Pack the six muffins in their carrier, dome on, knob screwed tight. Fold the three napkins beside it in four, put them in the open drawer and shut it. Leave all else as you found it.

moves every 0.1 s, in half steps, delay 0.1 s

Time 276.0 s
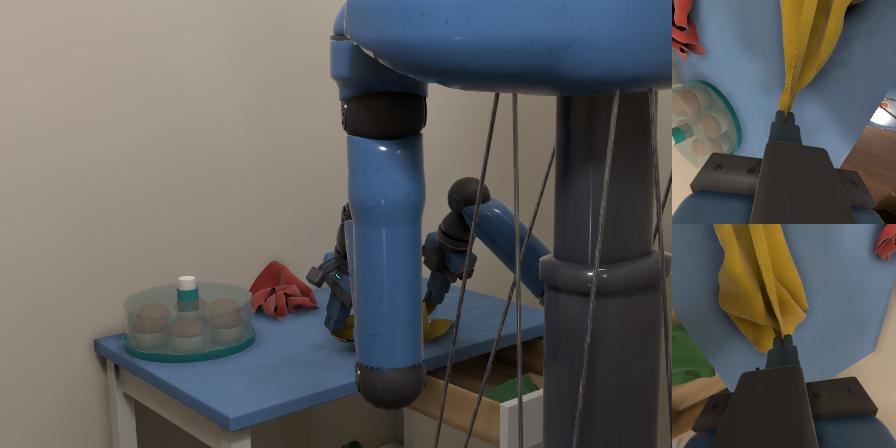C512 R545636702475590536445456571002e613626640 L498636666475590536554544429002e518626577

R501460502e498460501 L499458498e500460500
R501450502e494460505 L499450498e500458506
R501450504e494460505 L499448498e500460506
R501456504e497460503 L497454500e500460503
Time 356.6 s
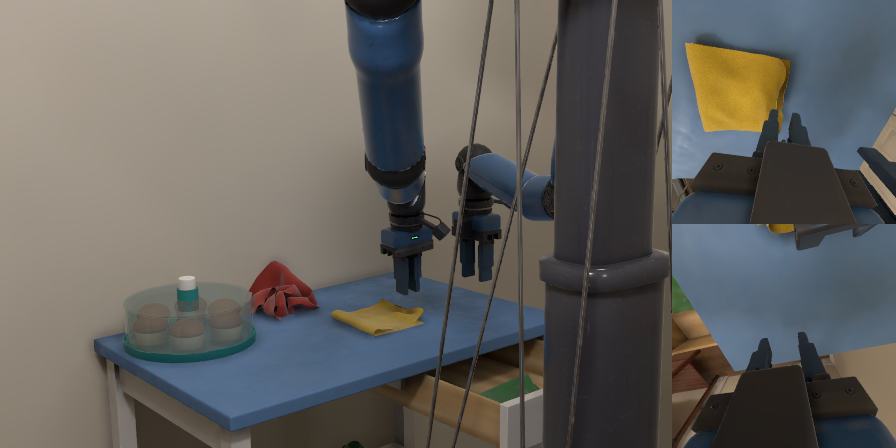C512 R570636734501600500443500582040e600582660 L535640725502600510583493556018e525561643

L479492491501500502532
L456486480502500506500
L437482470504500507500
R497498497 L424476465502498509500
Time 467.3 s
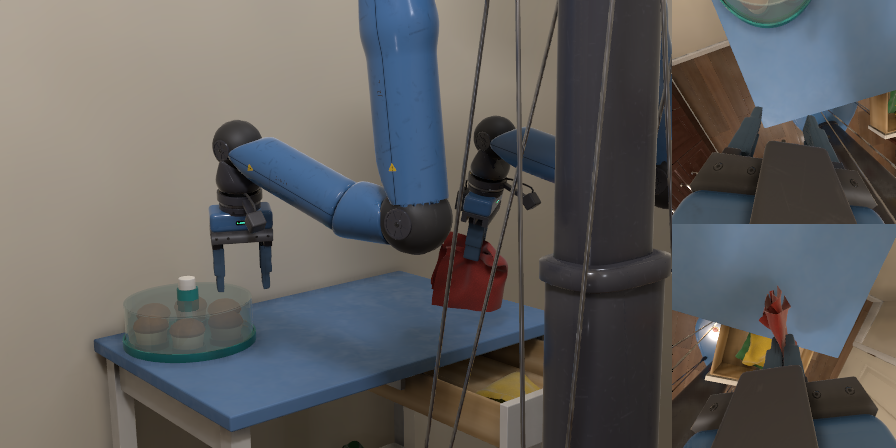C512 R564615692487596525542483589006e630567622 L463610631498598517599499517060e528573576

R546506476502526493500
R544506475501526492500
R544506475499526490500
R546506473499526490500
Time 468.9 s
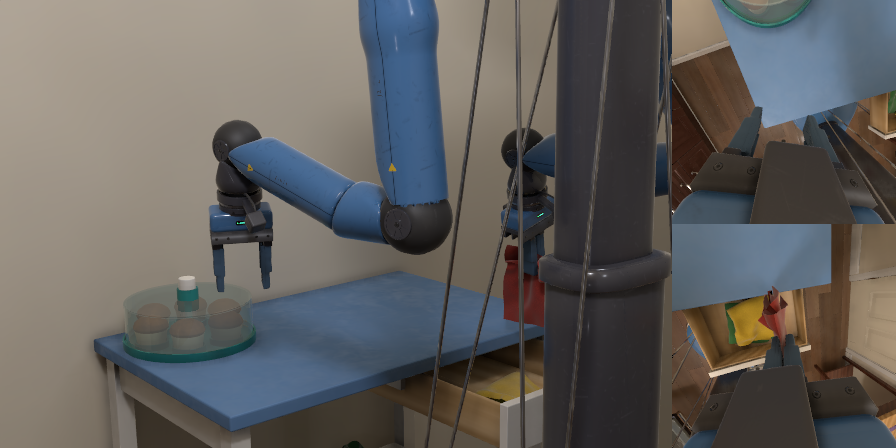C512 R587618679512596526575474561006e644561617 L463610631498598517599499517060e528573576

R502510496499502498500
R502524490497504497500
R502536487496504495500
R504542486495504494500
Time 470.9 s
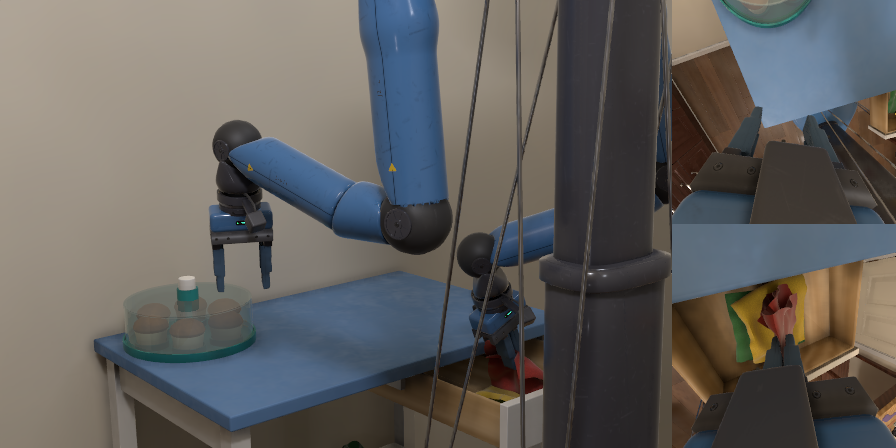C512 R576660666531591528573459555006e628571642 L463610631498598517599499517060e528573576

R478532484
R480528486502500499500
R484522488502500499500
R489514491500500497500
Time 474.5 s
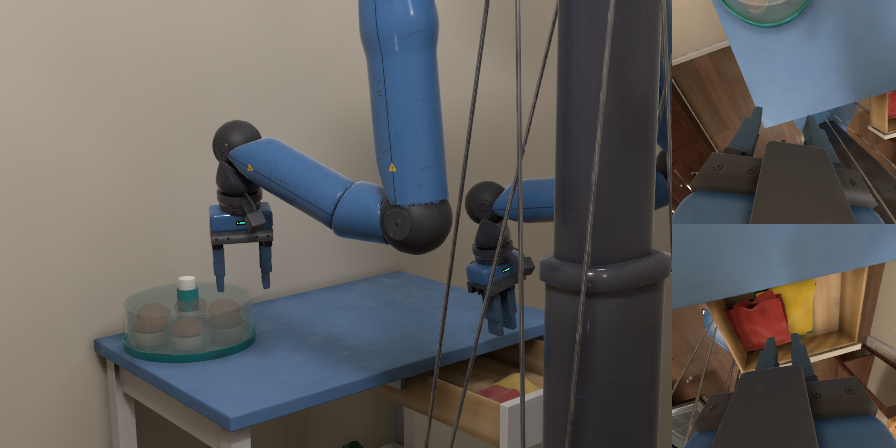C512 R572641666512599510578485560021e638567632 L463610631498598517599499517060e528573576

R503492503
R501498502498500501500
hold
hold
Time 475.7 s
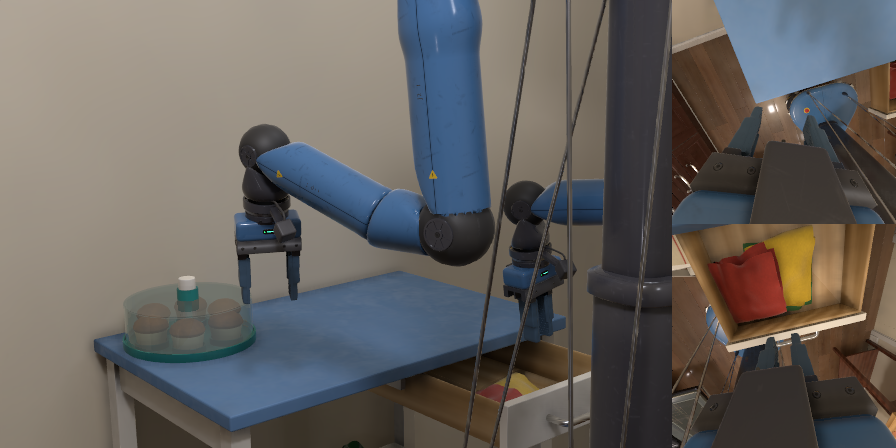C512 R589639644511599509578486561021e653567608 L479609608497598517599500517060e543573554

B461500500
B474500500
B489500500
hold
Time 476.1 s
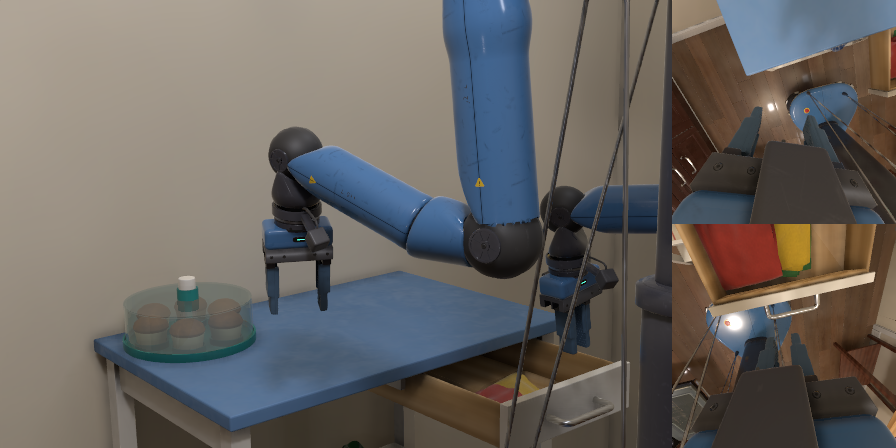C512 R596639633510599509578486561021e661567598 L487609597497598518599500517060e550573544

hold
hold
hold
hold
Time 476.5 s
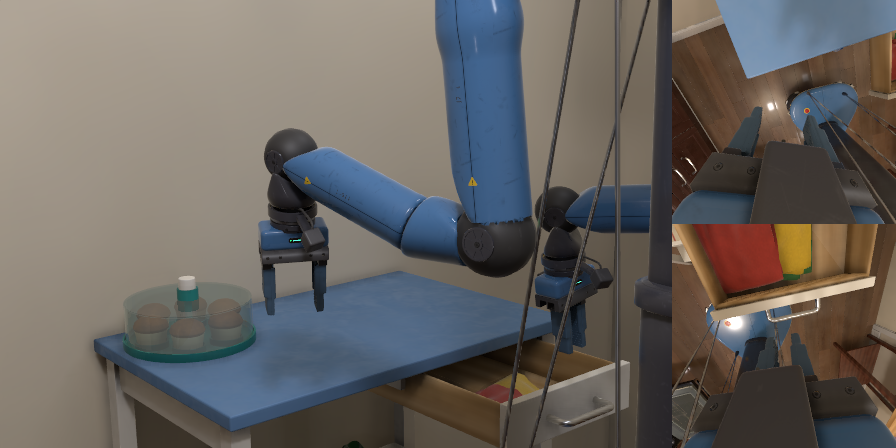C512 R594640635511599508578486561021e660567598 L485610599498599517599499517060e550573544

hold
hold
hold
hold
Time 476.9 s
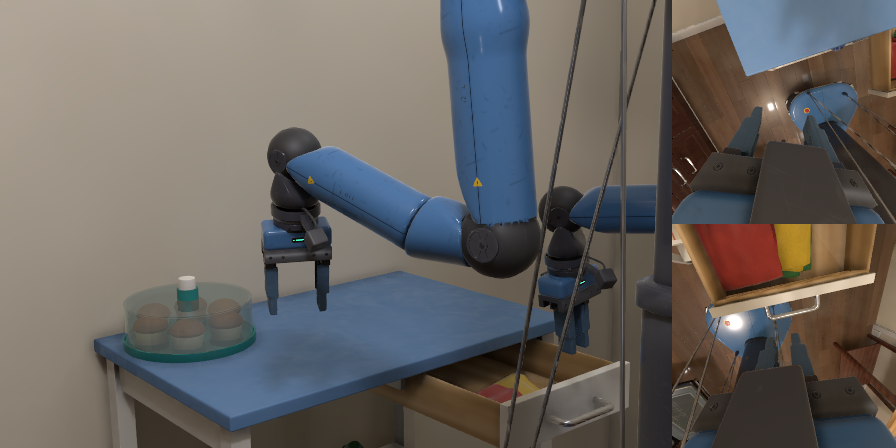C512 R595639634511599508578486561021e661567598 L486610598497598517599500517060e550573544

R508514501500500503500
R519528497500500506500
R529542493501500507500
R534550494501500510500
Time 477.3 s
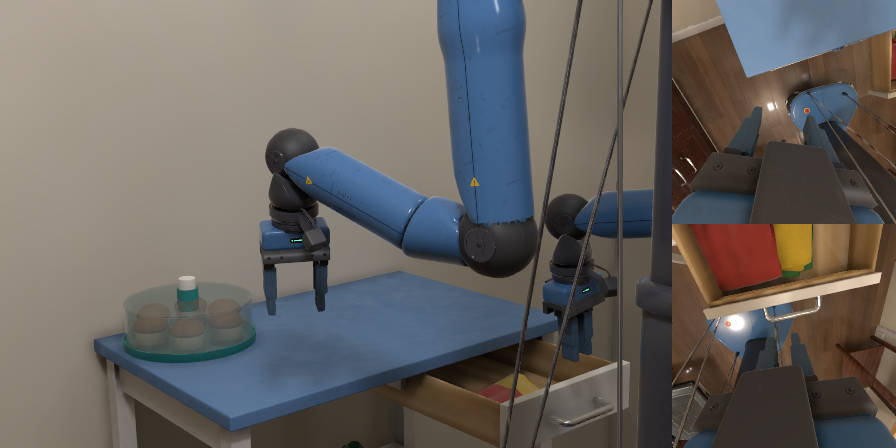C512 R599645634507599508579489561021e663565595 L486610598498598517599499517060e550573544

R536552495501500510500
R534552497501500510500
R530554498501500510500
R527556498501500510500
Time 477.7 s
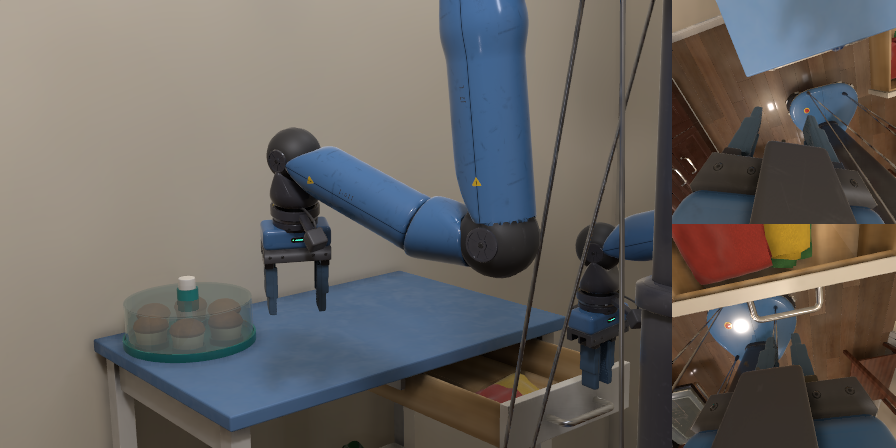C512 R606657633500600509579495561021e664563587 L486610598498598517599499517060e550573544

R518558500499500508500
R508560501501500507500
R500556506502500506500
R496546511502500506500
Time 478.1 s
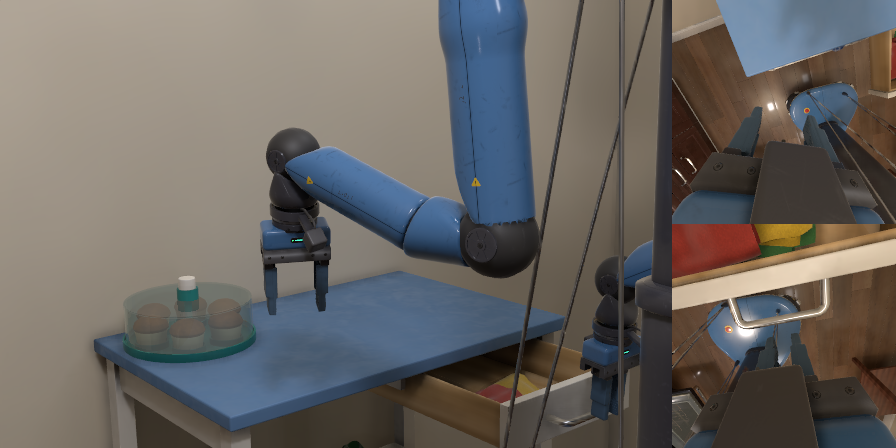C512 R608671633494599509579499561021e658564584 L486610598498598517599499517060e550573544

R490526516
R488508516503500503500
R491500511
hold
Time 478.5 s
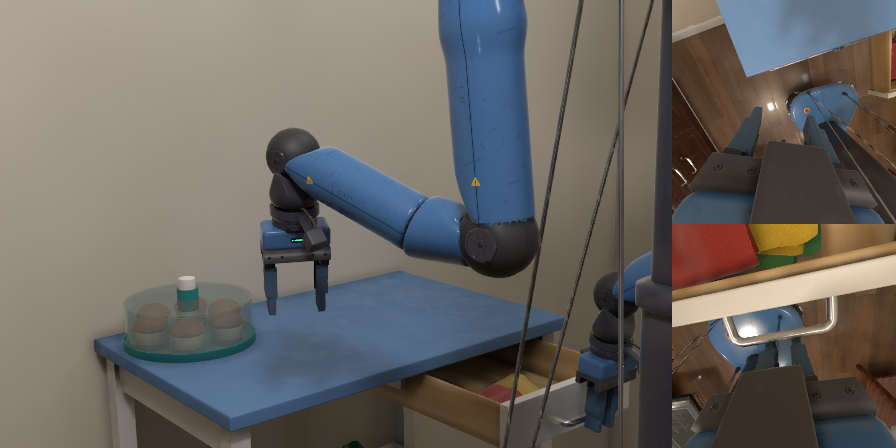C512 R607674636492599511579500561021e655566586 L486610598498598517599499517060e550573544

hold
hold
R491498511
R483498520503500503500
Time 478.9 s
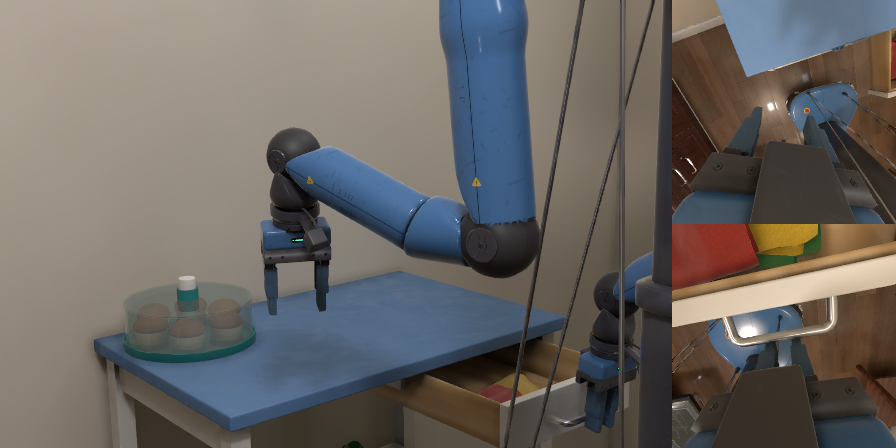C512 R607674636492599511579500561021e655566586 L486610598498598517599500517060e550573544

R475498532504500505500
R472498535505500503500
R470498539507500505500
R470498539507500505500
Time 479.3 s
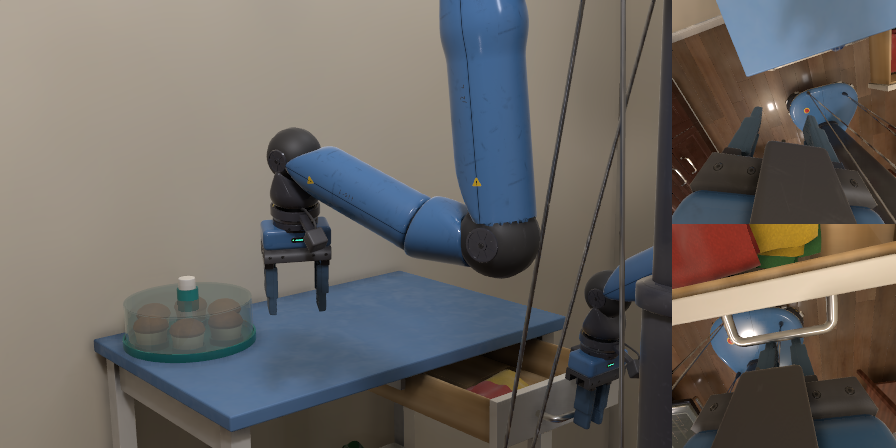C512 R602675642489599514579500561022e651568588 L486610598498598517599500517060e550573544

R469498538507500505500
R469498538
R469496538505502506500
R470496539505502506500
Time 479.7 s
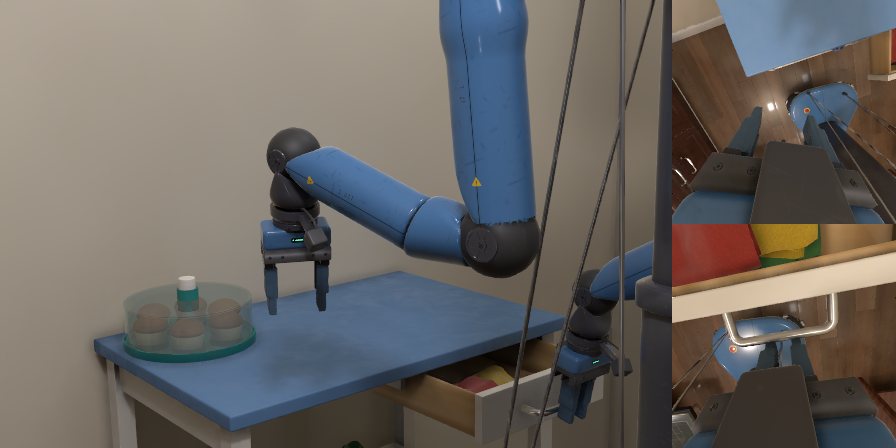C512 R597675649487598517579500561021e647570592 L486610598497598517599500517060e550573544

R470496539507500505500
R468496539507500505500
R469496538507500505500
R470496539508502506500
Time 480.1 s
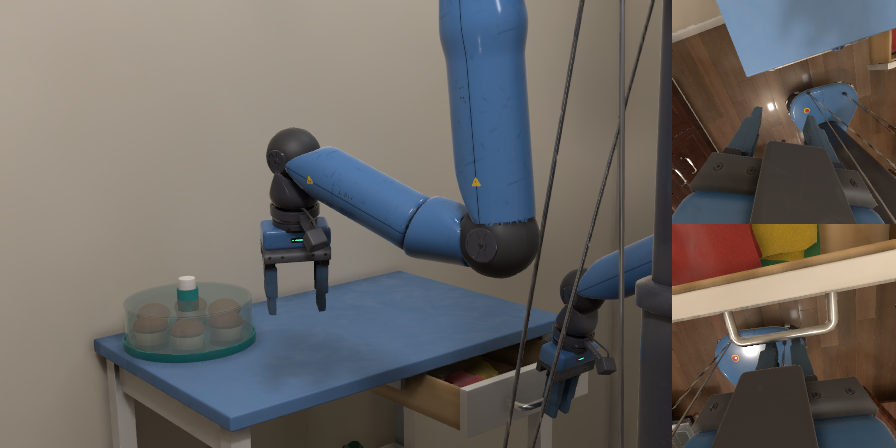C512 R591675656485597520579500561021e643571596 L486610598498598517599500517060e550573544

R469496538507502508500
R469496538505500506500
R470496539507500505500
R469496538507500505500
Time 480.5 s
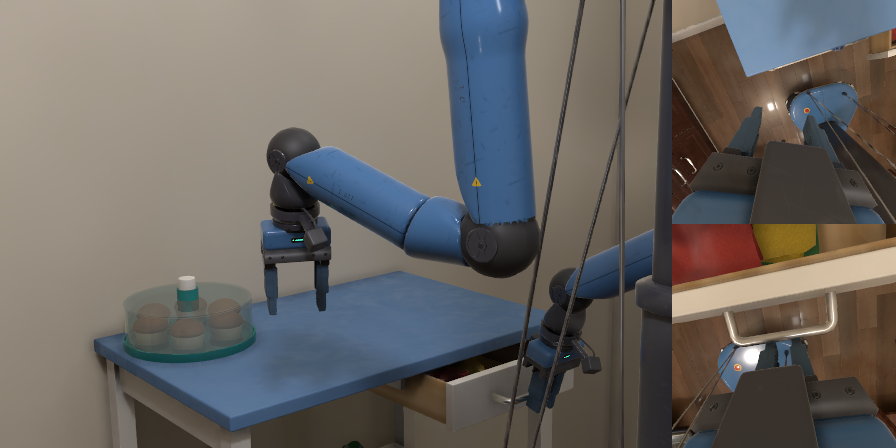C512 R586675663482595524579500561022e639572601 L486610598497598517599500517060e550573544

R471496536507500505500
R475496532505502506500
R478496527505502506500
R483496520
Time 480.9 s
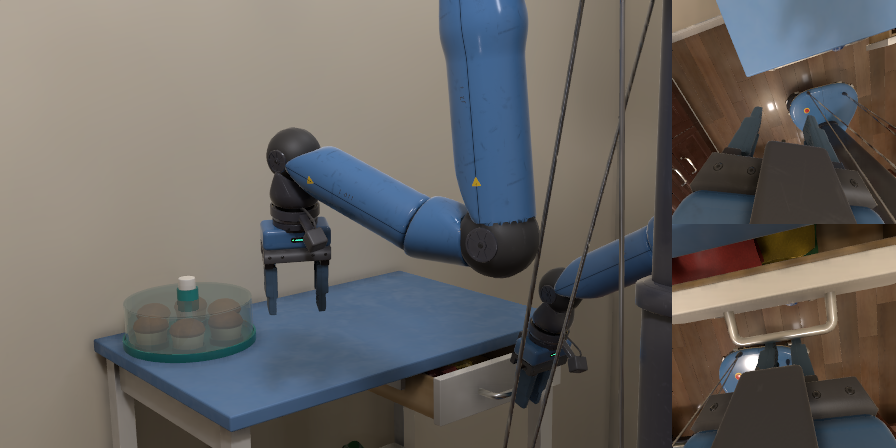C512 R582675669479594527579500561021e636573604 L486610598498598517599500517060e550573544

hold
R492494509
hold
hold
R492494509
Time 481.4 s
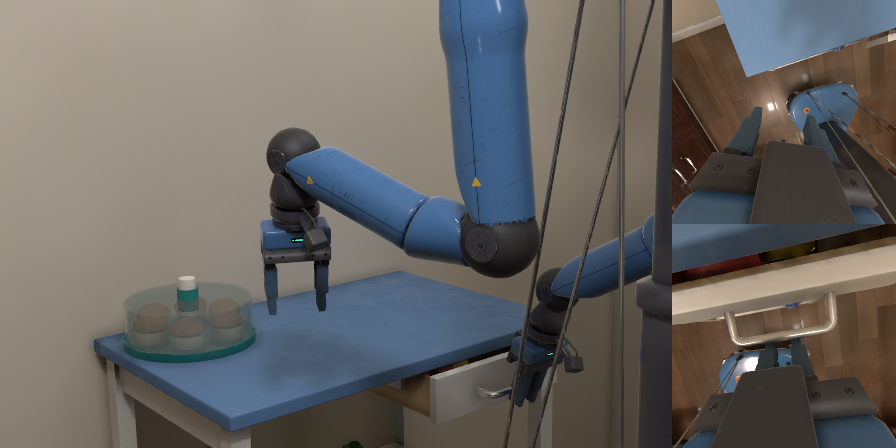C512 R581675670479594527579500561021e635573605 L486610598498598517599499517060e550573544

R489494512
R486494515503500503500
R485494519
R485494519
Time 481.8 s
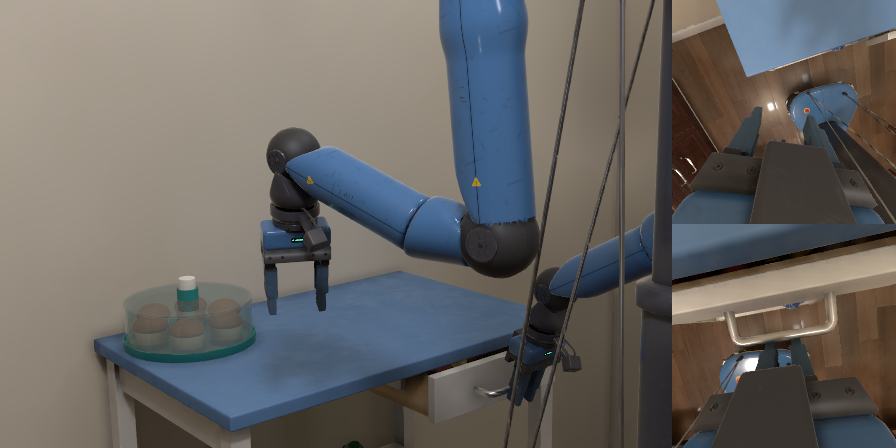C512 R580675671479594528579500561021e634573606 L486610598498598517599500517060e550573544

R485494519
R485494519
R485494519503500503500
R486494517
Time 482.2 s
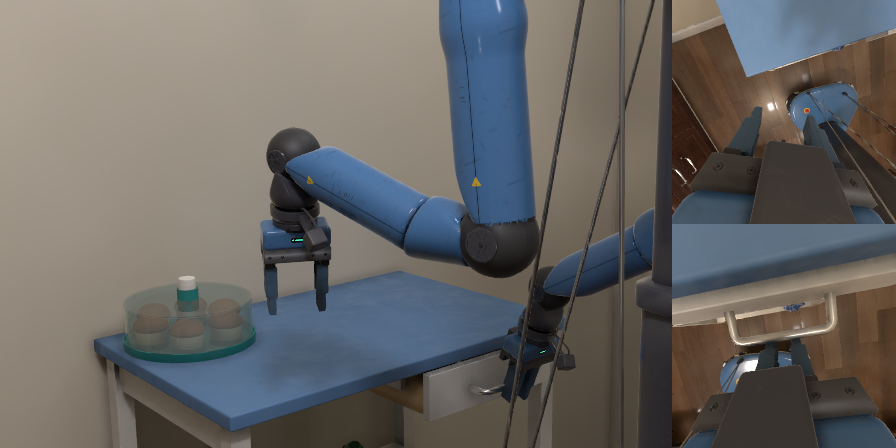C512 R578675674478594528579500561021e632573609 L486610598498598517599500517060e550573544

R486494517
R486494515503502503500
R489494512
hold
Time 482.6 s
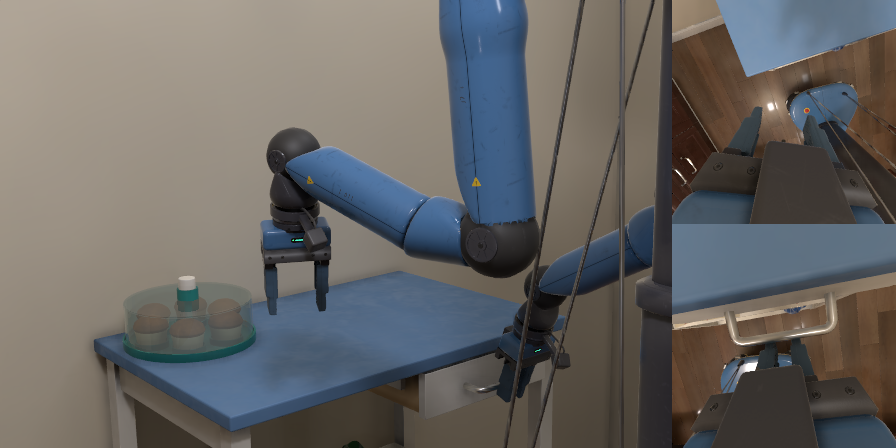C512 R576675676478593528579500561021e630573610 L486610598498598517599500517060e550573544

hold
hold
R489494512
R486494517
R488494516
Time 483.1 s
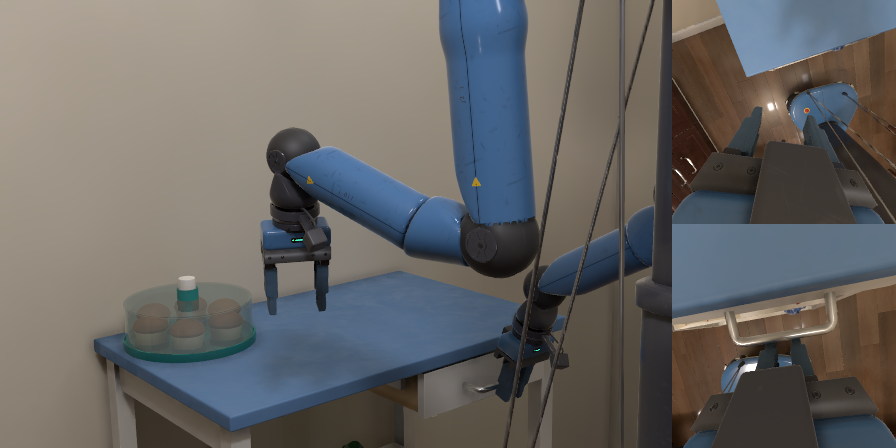C512 R576675676478593528579500561021e630573611 L486610598497598517599500517060e550573544

hold
hold
hold
R491494511
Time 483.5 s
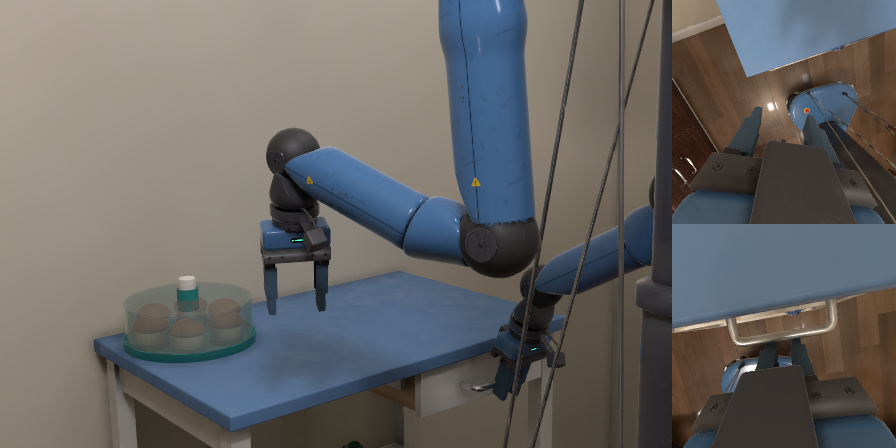C512 R575675677478593528579500561021e629573612 L486610598498598517599499517060e550573544

R486494515
R488494513
R491494511
hold
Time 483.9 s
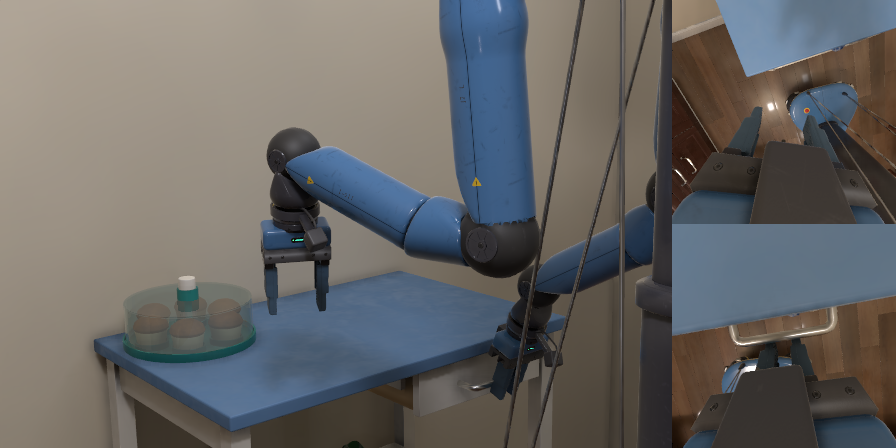C512 R574675678478593528579500561021e628573613 L486610598498598517599500517060e550573544

hold
R489494512
R486494515
hold
R488494516
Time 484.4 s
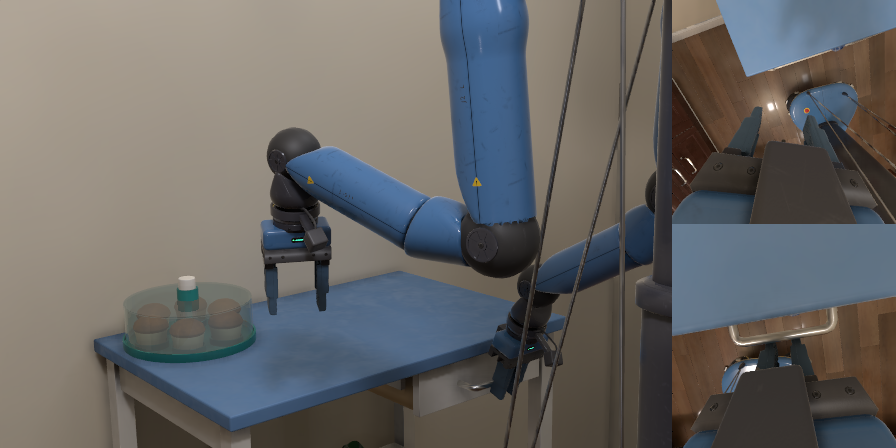C512 R574675678478593528579500561021e628573613 L486610598497598517599500517060e550573544

hold
hold
R495492504503502500540
R506488492503502500540
R519486473500500500540
